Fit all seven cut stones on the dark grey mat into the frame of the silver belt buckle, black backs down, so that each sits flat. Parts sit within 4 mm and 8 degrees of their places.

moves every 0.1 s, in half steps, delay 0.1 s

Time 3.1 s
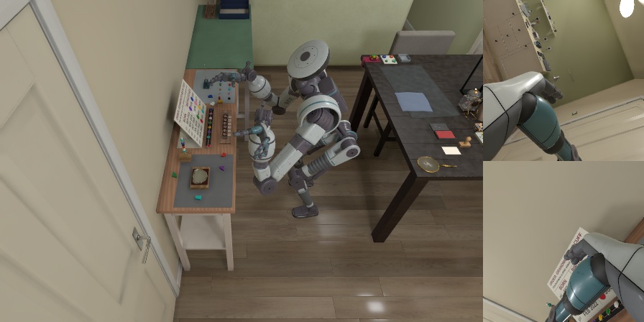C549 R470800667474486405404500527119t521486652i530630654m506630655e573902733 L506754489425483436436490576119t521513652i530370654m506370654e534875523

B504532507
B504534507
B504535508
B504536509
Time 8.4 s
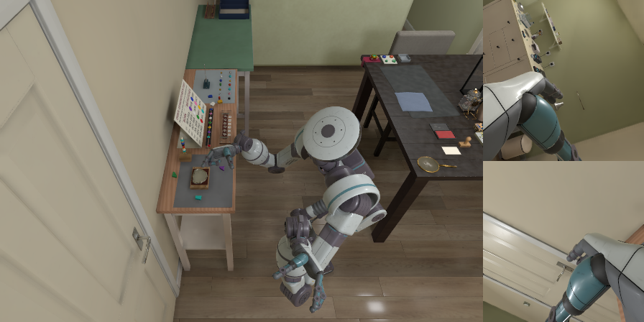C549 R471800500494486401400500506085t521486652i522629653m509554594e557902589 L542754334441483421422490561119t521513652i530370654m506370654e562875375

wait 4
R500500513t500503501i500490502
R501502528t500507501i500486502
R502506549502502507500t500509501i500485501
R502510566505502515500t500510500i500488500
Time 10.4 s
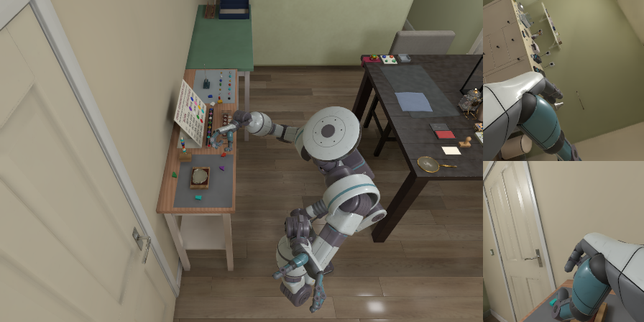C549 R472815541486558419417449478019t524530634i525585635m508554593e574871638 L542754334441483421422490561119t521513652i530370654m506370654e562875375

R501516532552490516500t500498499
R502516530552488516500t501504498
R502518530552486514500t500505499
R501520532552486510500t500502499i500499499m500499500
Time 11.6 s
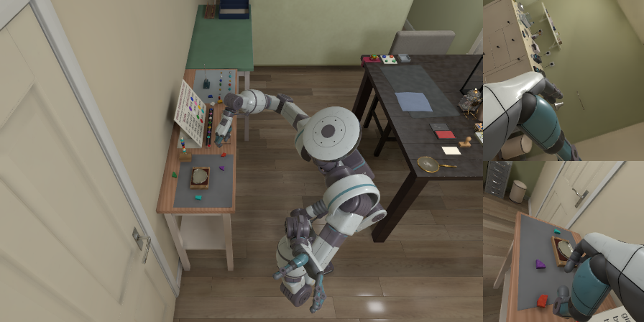C549 R473834572493600497454494411016t524532633i525584635m508554593e567832657 L542754334441483421422490561119t521513652i530370654m506370654e562875375

R500542578501476492500
R500534559501484496500
R500528536
R502524520501498498500
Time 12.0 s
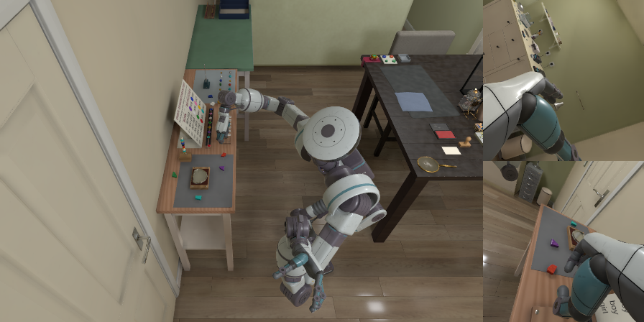C549 R474841587498600496469496405017t524532633i525584635m508554593e570838656 L542754334440483422422490562119t521513652i530370654m506370654e562875375

R501516509
hold
hold
hold
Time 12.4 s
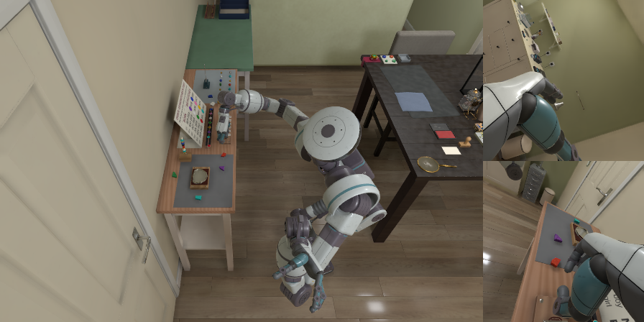C549 R474844589499600496469496405017t524532633i525584635m508554593e571839655 L542754334441483421422490561119t521513652i530370654m506370654e562875375

R502502494
R502504488
R505508479
R507512473
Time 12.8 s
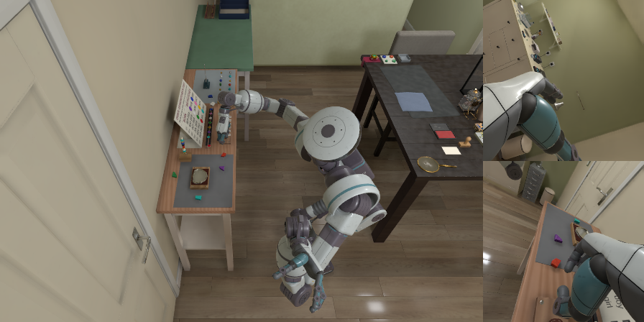C549 R474845587499600497469496405017t524532633i525584635m508554593e571839655 L542754334441483421422490561119t521513652i530370654m506370654e562875375

R510516465
R511518462
R511516463500500500500
R508514471
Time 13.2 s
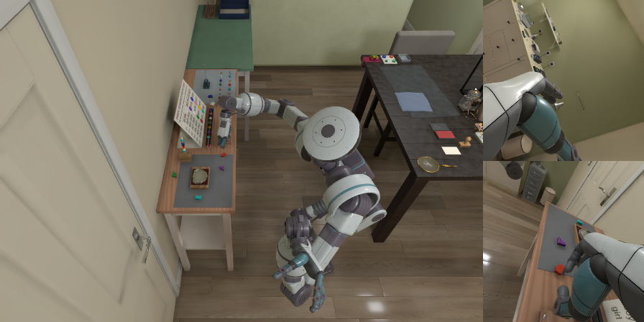C549 R476848580499600497469497405017t524532633i525584635m508554593e571840655 L542754334441483421422490561119t521513652i530370654m506370654e562875375

R505510479
R505506485
R503504491
hold
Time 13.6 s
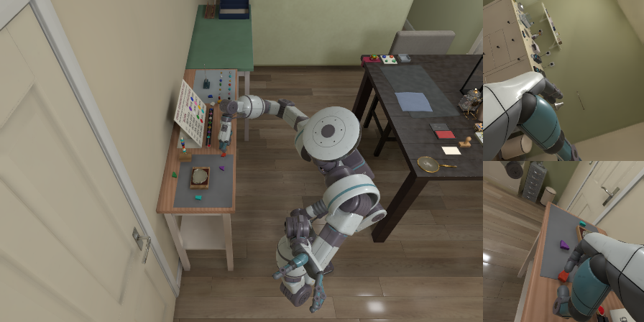C549 R477850576499600497469497405017t524532633i525584635m508554593e571840655 L542754334441483421422490561119t521513652i530370654m506370654e562875375

hold
hold
R498502499500498500500
R494504498500496500500
R492508497500494500500
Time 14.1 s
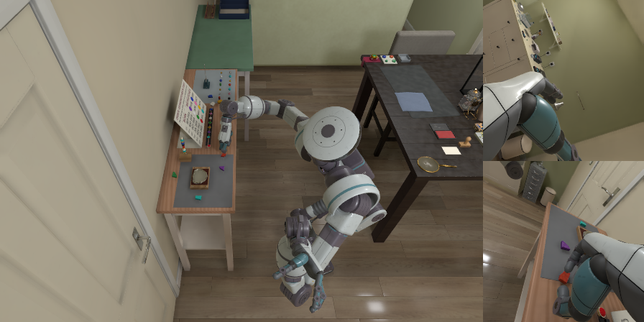C549 R477850575499600497470497405017t524532633i525584635m508554593e570840655 L542754334441483421422490561119t521513652i530370654m506370654e562875375

R493510495500492500500
R495510496500494500500
R495508496
R495508496
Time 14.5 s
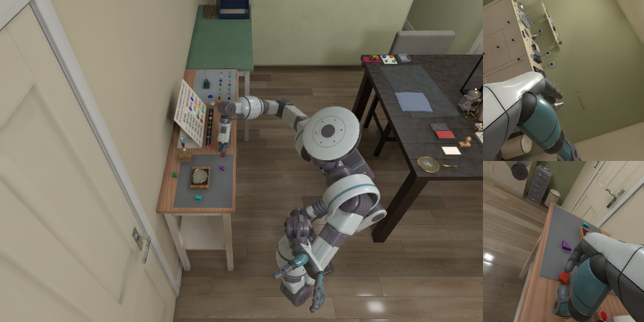C549 R476852575499600497474497404017t524532633i525584635m508554593e569839655 L542754334441483421422490561119t521513652i530370654m506370654e562875375

R493508495
R494508494
R494508494
R496510494
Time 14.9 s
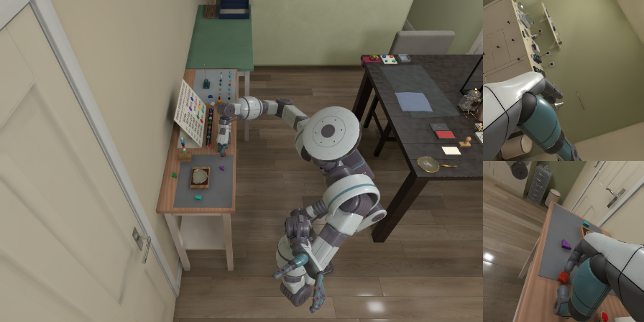C549 R475854573499600497474497404017t524532633i525584635m508554593e568838655 L542754334441483421422490561119t521513652i530370654m506370654e562875375

R495510496
R495508496
R496508494
R496508494
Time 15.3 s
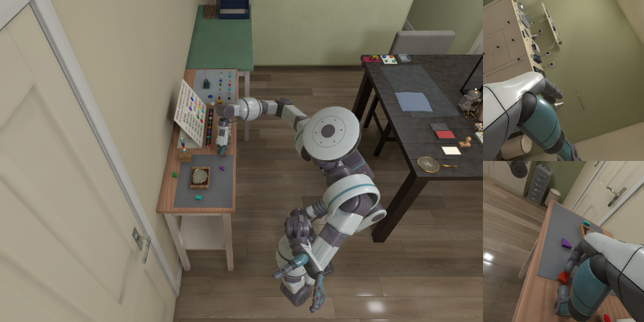C549 R473856573499600497474497404017t524532633i525584635m508554593e567837655 L542754334441483421422490561119t521513652i530370654m506370654e562875375

R494508494
R494508494
R496510494i500500501
R501500503
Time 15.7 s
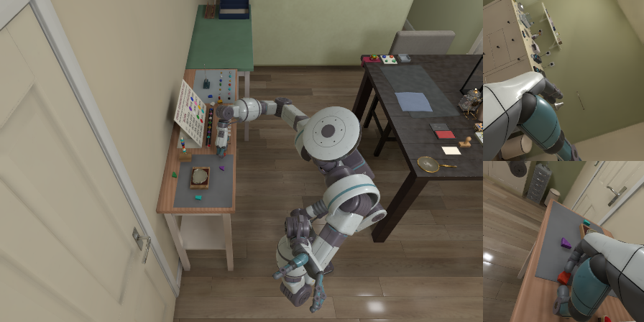C549 R472857571499600497474497404016t524532633i526583634m508554593e566837655 L542754334441483421422490561119t521513652i530370654m506370654e562875375

hold
Ri500502502
Ri500501501
hold
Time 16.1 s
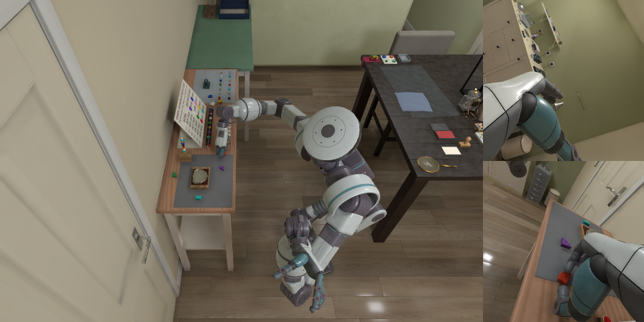C549 R473856572499600497474496404016t524532633i526584635m508554593e567837655 L542754334441483421422490561119t521513652i530370654m506370654e562875375

hold
R502502501
R501498498
R498498489i499501500
